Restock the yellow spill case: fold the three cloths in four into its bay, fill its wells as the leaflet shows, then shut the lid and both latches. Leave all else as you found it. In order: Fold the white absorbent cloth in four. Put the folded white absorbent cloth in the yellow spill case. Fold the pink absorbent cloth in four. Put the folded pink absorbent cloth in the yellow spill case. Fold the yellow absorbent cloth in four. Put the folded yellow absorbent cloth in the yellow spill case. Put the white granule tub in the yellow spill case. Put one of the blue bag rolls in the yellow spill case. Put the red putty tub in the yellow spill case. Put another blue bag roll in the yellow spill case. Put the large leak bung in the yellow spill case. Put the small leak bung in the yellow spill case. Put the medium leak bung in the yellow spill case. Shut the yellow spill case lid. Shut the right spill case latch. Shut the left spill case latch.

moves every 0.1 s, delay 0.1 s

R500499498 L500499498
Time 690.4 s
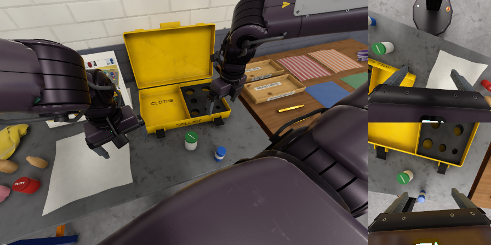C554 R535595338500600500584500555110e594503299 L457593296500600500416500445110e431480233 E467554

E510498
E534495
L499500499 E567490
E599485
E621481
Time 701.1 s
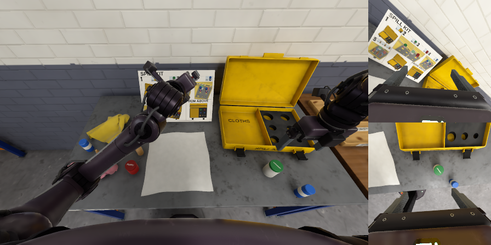C552 R589596301500600500600500500110e617504235 L493580355514551585570434529110e422606272 E500552

L450539488479473480500e504518472
L454538483480474482500
L459536480481476484500
L463533478483478486500
L468530478485479488500e503509479
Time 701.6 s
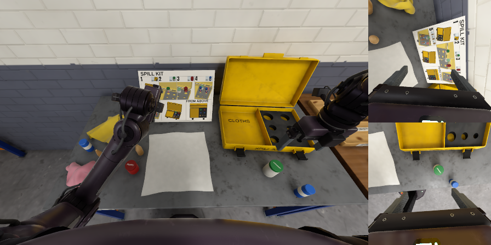C552 R589596301500600500600500500110e618504235 L468602347501579562519439577110e423614257 E500552

L472526478486481490500
L476522478488483491500
L480519480490486493500
L483516483491488495500e502503488
L486512485493490496500
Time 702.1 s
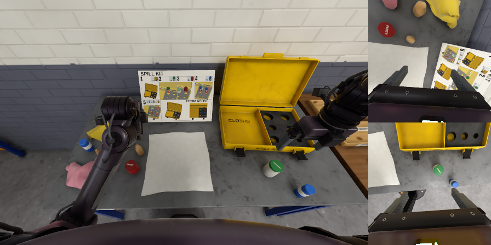C552 R589596301500600500600500500110e618504235 L454615335499591541483459590110e424617247 E500552

L490509488495493497500
L494505492497496498500
L497502496498498499500
hold
hold
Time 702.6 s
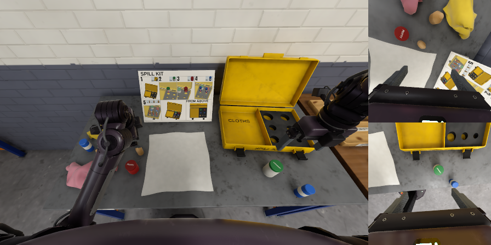C552 R589596301500600500600500500110e618504235 L451619331500594534472467590110e424618244 E500552

hold
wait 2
L498499499
L498499498
hold
hold
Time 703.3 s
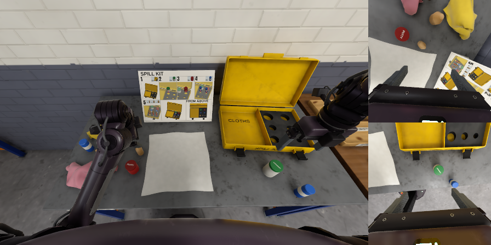C552 R589596301500600500600500500110e618504235 L450619331500594534472467590110e424618244 E500552

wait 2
R499500500501499500500
R498502503502496501500
R496505506504494502500
R495507509505492502500
R494509512507489502500e507513503
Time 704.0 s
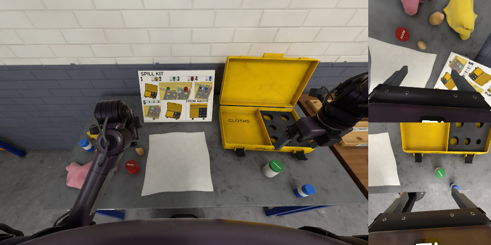C552 R588599304497600505600502509110e619506235 L450619331500594534472467590110e424618244 E500552

R492510515509487503500e510518502
R490511518511485503500e511519500
R488512521513483502500e510521502
R486512523515482502500e511525501
R484512526516482501500e512528502
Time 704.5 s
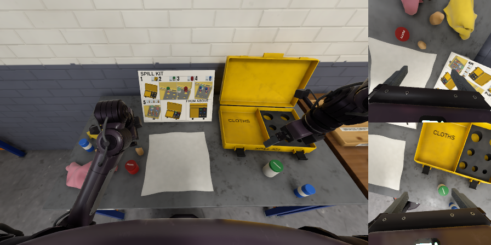C552 R582605315488596524592502539110e625517235 L450618331500594534472467590110e424618244 E500552

R482510528518483500500e511531503
R480509529520483499500e511535501
R479507529522484498500e509536500
R479505529523485496500e507539501
R479503529523487494500e505542503
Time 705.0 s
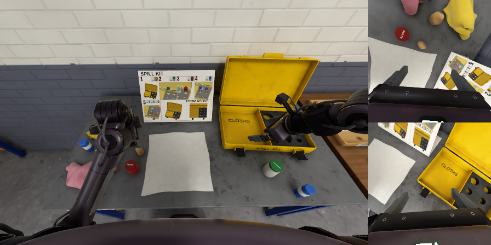C552 R572611332478582553575479563110e630536236 L450619331500594534472467590110e424618244 E500552

R480501528522490493500
R482499526522493491500e500548501
R484498522520496489500e496547502
R485499517517499487500
R487501513514501486500
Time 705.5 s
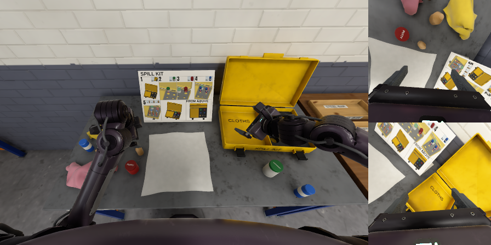C552 R563611346484561578560443557110e629561238 L450619331499594534472467590110e424618244 E500552

R490502509510503485500e486548504
R495504505506505484500e482547503
R501505500502507482500e481543503
R510507496497507479500e480538503
R517507493492507477500e479534504
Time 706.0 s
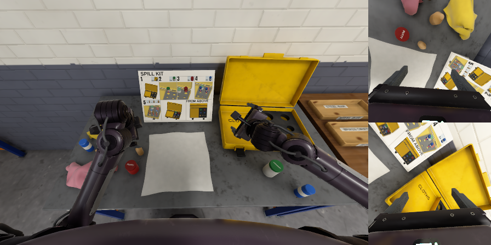C552 R563614348511556582542422547110e620584239 L450618331500594534472467590110e424618244 E500552

R520507490488508477500e479530505 L499499499
R517507489485507481500
R510508490484506487500
R500506495485504494500e470528513
R489506499487503501500e466528514
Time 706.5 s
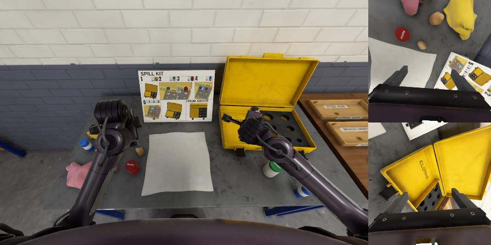C552 R569619344537569563525428564110e606601242 L450619331500594534472467590110e424618244 E500552

R481507500488501505500e465525515
R478506500489499507500e466520516
R474507499489498508500e466517515
R472506498489496508500e466514514
R472504497490495508500e468511513
